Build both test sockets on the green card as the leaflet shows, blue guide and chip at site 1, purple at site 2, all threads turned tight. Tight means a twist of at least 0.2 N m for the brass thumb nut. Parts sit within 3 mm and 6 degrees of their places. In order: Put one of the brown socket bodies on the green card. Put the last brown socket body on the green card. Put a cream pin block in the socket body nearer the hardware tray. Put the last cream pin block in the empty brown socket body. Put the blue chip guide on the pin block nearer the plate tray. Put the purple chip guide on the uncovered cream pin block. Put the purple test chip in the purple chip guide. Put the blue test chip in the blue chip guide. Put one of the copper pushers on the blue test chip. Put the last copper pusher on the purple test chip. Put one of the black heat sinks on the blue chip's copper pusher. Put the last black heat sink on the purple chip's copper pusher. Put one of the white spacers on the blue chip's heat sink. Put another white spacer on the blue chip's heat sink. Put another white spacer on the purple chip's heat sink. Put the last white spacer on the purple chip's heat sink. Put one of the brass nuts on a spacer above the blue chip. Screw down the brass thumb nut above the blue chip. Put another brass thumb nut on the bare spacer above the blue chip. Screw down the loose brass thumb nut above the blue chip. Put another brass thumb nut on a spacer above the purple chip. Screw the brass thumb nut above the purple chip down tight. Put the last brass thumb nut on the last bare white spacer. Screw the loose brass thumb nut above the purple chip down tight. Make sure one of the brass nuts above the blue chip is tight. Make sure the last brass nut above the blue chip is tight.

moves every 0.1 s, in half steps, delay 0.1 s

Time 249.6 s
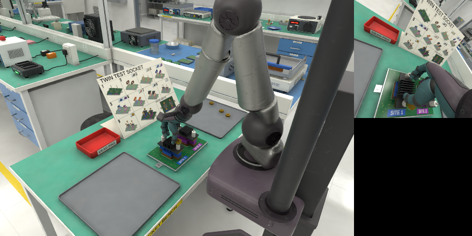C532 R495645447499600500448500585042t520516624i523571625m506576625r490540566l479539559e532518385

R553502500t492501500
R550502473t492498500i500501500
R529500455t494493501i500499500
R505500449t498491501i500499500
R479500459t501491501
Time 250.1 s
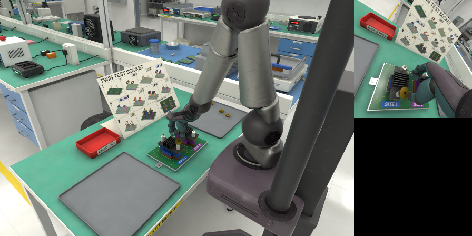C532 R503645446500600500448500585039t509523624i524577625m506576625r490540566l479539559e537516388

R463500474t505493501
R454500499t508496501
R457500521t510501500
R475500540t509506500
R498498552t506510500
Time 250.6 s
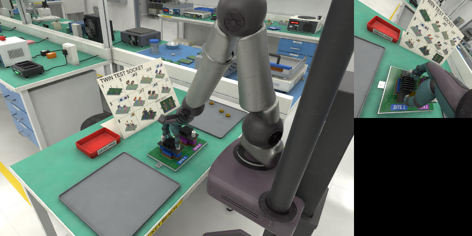C532 R496646443500600500447500585054t515508625i524576625m506576625r490540566l479539559e533518382

R524498545t502510500
R544500531t497508499i500508501
R553502500t494505500
R550500473t492500500i500501500
R529500455t491495501
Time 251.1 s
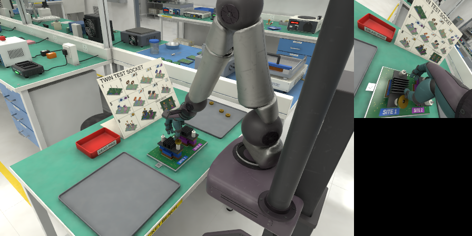C532 R501645449499600500448500585033t519529623i523577625m506576625r490540566l479539559e536516390

R506502447t493489501i500499500
R482502454t498484502
R464502470t504483502
R453500494t509488502
R455500520t513496501
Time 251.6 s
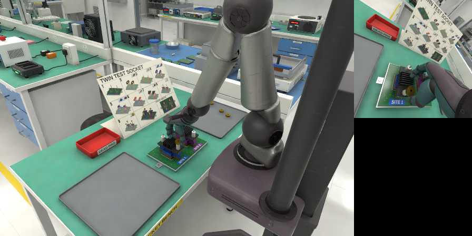C532 R500645442500600500447500585050t506511624i523576625m506576625r490540566l479539559e536517383

R473500539t511503500
R498498552t508508500
R524498545t503509500
R545500529t499508500i501508501
R553500500t496507500
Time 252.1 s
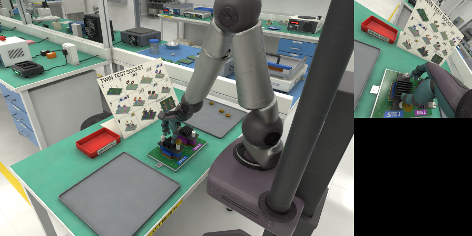C532 R497645450499600500448500585044t526517624i523576625m506576625r490540566l479539559e534517390

R550502473t491503500i500501500
R531502456t491495501
R508504448t489488502i500499500
R487504453t493480503
R468504463t498473504
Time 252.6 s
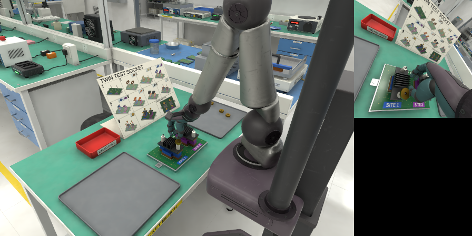C532 R502645446499600500448499586023t510539620i524577625m506576625r490540566l479539559e537516387

R463504485t502467505
R462504506t507462505
R479506522t511461504
R503508535t513462503
R529510532t516466501i501506501
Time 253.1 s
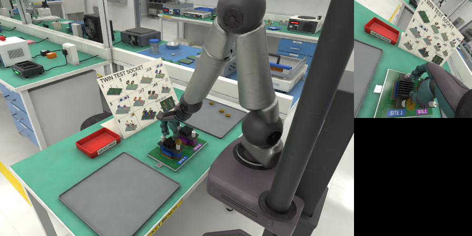C532 R495644446500600500447500585034t506523623i523569624m506576625r490540566l479539559e534517385

R550508520t515470499i501512502
R558510491t509476497i500505500
R555510464t502479498i500501500e517496483
R538510446t496477498i500499500
R519510439t492471499
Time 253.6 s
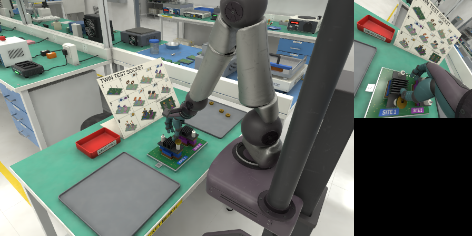C532 R500644450498600500449499586038t533524623i524578625m506576625r490540566l479539559e537515390

R498510446t488465500i500499500
R481510464t485467500
R461502501t486500500
R460500528t492518501
R484500545t495520502
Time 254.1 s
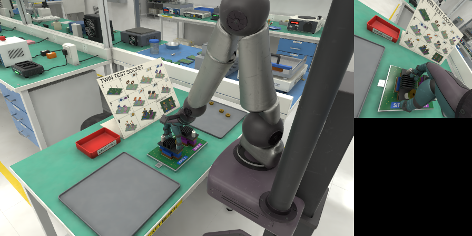C532 R496646443500600500448500585059t517503624i524577626m506576625r490540566l479539559e533518383

R508498554t498514500
R537498545t497513499
R560500523t493510499i501506500
R561500483i500502500
R539498450t497500500
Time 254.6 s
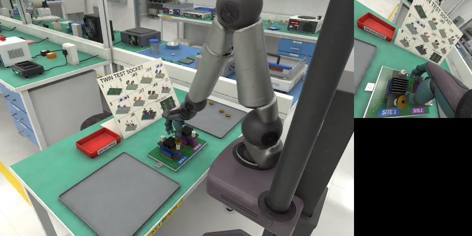C532 R501646450500600500448500585042t515520624i524577625m506576625r490540566l479539559e535516391

R502498441t500498500i500499500
R472500454t501497500
R452500479t504497501
R446500504t506499501
R456498529t508503500
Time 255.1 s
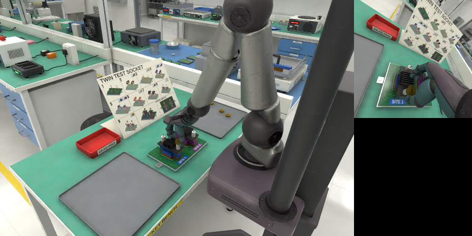C532 R500646442500600500447500585050t510512624i524576625m506576625r490540566l479539559e537516384

R476498549t506508500
R508498556t502510499
R539498552t499509500
R557500524500508500500t495507500i500506501
R569502486500516500500t493502500i500502500
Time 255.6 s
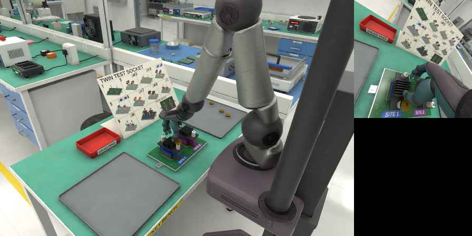C532 R498645450500600500448500585039t522522624i524576625m506576625r490540566l479539559e534517390

R556502456500524500500t494498500
R526502444500528500500t496496500i500499500
R498500444500530500500t498495500
R479498450500528500500t500496500
R478496465
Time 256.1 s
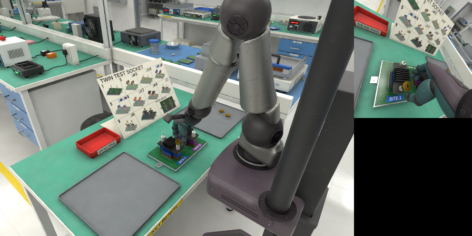C532 R505646442500600500464500593043t514519624i524578626m506576625r490540566l479539559e534518377

R488496479500510500500
hold
hold
hold
hold
R483500519
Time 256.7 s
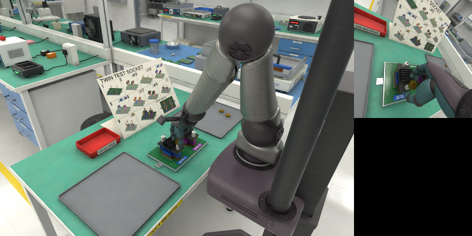C532 R503645438500600500470500595044t514518624i524576626m506576625r490540566l479539559e532524362

R466500537
R459500551
R471500553
R494500553t501503500
R519500549t499506500
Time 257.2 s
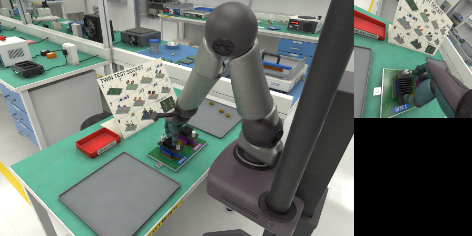C532 R497646445500600500470500595049t517513624i524576626m506576625r490540566l479539559e527524368

R542500532
R555500507t495505500
R550500478t494501500
R534500459t494497500
R509500450t495493501
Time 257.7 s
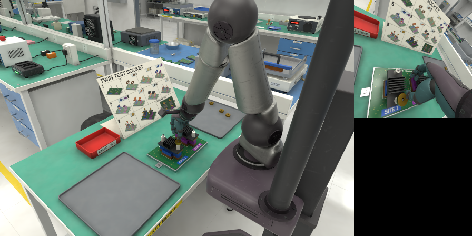C532 R504645448500600500470500595035t513526623i524576626m506576625r490540566l479539559e530520377

R486502455t499490501
R466502471t502489501
R454500492t507491501
R457500519t510497501
R471498541t511503501
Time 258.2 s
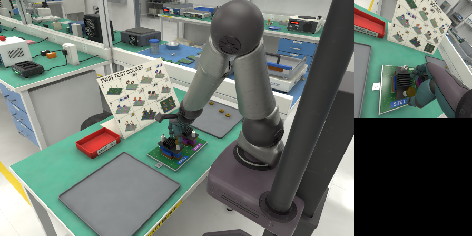C532 R500646443500600500469500595053t508509624i524576626m506576625r490540566l479539559e529523368

R500498553t508508500
R528498552t504511500
R555500526t499512499
R568500494t495508499
R549500458t494503499
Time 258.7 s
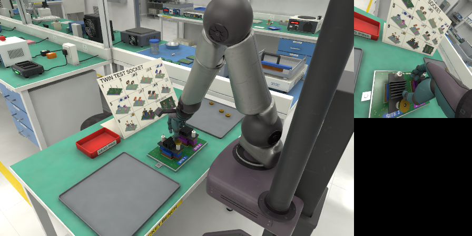C532 R501646451500600500470500595040t523521624i524576626m506576625r490540566l479539559e527521378

R519500439t492497500
R481502445t494493501
R457502466t497490502
R447502494t503487502
R450500516t509488502
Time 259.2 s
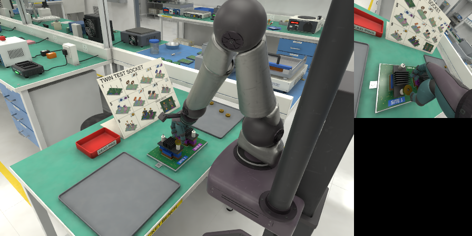C532 R503646443500600500470500595038t501523622i524576626m506576625r490540566l479539559e530522369

R466500537t517493503
R487498548t523500503
R516498546t528509504
R537498534t530517503
R546500502t528524501
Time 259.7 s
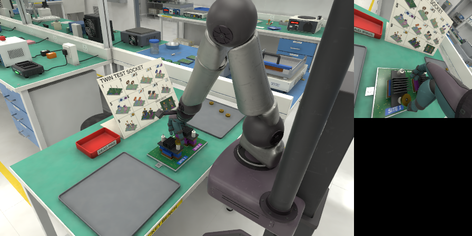C532 R502646449501600499468501595064t504498623i524576625m506576625r490540566l479539559e527522376

R539500467t522529499
R509500438t515530497
R479500429t509525496
R469498444t507516497
Rt508510498
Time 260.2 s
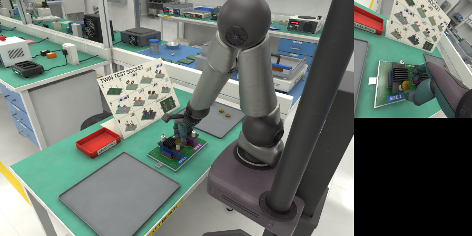C532 R505646440500600500469500595036t524525623i524576626m506576625r490540566l479539559e532523366

Rt504506499
R500500500t492492502
Rt488487503
Rt489488502
Rt494509501i500488500m500489501
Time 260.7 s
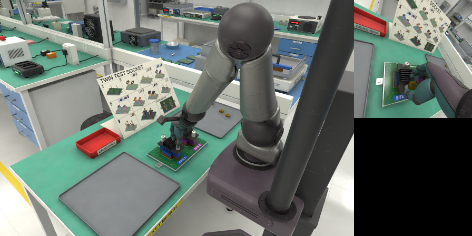C532 R503646439500600500470500595039t519522624i524576626m506576625r490540566l479539559e532524363

R503500499500502500500t498511500
R503500499500504500500t499512500i500487500m500488500
R502500501500506500500t500500499i500499499m500497499
R502500501500506500500t501509497i499497498m500496497r500500499l500500499
R502500501500506500500t502522492i498492497m500491495r500500497l500500498
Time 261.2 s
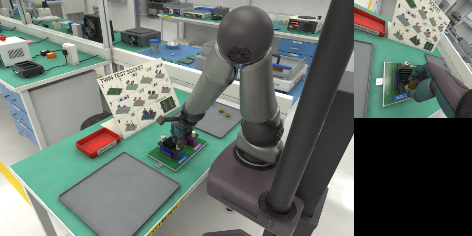C532 R503646438500600500472500596022t515529624i524564625m506567626r490540566l479539559e531525361

R502500501500518500500t504533486i498485495m499485493l501500497
R501498503500540500500t503528489i498488496m499487495r500500497
R501498503500562500500t503525490r500500497l501501497e449624369
R501498503500582500500t505528489i498488496m500486495e443646374
R502498505500596500500t507531486i498486495m500484493r500500497l500500498
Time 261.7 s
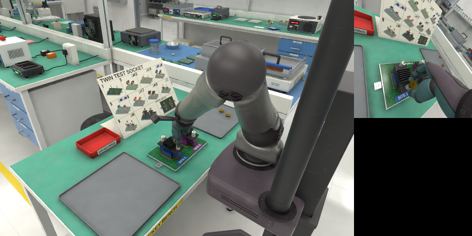C532 R502646438500600500500500600017t511532623i523562624m505566625r490540561l479540555e524542342

R506498506500606500500t509531486r500501497l500500498
R509498505501608498500t508532486i498487495m500481492l500500498
R512498502501592498500t506530487i498489496m500480492r500501498l500501498
R510498501499570497500
R511498500498550499500t507531486m498479491r500501498l500501499
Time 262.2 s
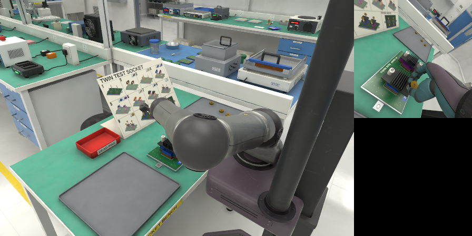C532 R502646439499600501559500581014t513534623i524557624m508567625r490541558l479540552e512565334

R511498498498542499500
R511498498498538499500t510531486i497491496r499501499l500501499
R511498498498538499500
R503498499500492500500t512531486r499502499
hold
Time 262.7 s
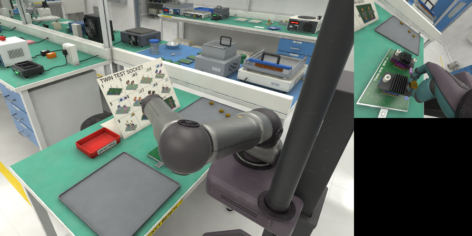C532 R502646440500600501579500562014t511533623i523558624m509567626r490542556l478542551e506571337

hold
hold
Rt511530486i498489496
R502500501
hold
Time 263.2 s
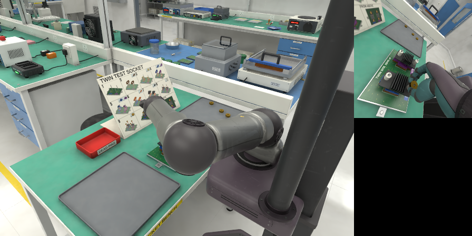C532 R502646439500600501572499570014t513534623i523559624m508567626r489543556l478542551e508569336

hold
Rt512530486m497478490
Rt509522492i499493498m498484494
R504498499500498500500t500505499i500498500m500495499
R505498493499496502500t491486504i501504501m502503501
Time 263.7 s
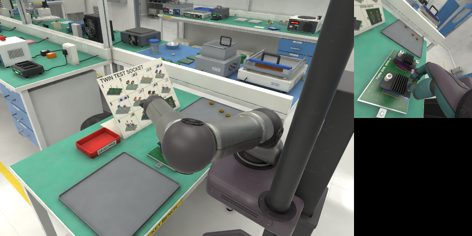C532 R502646440500600501572499570000t524546619i523556624m506565625r489543556l478542551e507569336

R503498492499494502500t491484503i500505500m501506500
Rt490482503i500507500m501507500
R503500497500494500500t492481501i501514501m500510499r500499502l500499501
R504500501500494500500t497487501i500514501m500506500r500498506l501498505
Rt500494501i500510501m499500500r500498504l500498504
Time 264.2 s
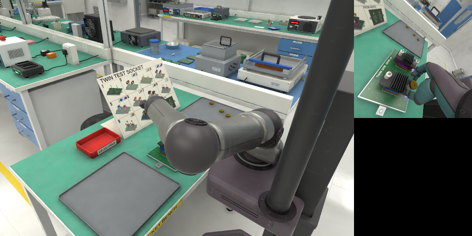C532 R502646439499600501569500572034t513523624i524568625m507576626r490543557l478541552e508568335

Rt502500501i500502501m499497500r500498506l501499506
Ri500499500r500499505
Rt501501500l501500504
Rm500499500
Rr500500501
R502486501
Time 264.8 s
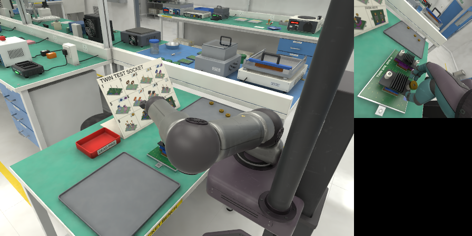C532 R502646439499600501568500573038t515520624i524573625m506574626r490540565l479539559e509568335

R502466501r500500501
R502444501
R502428501
R502424501
R502424501
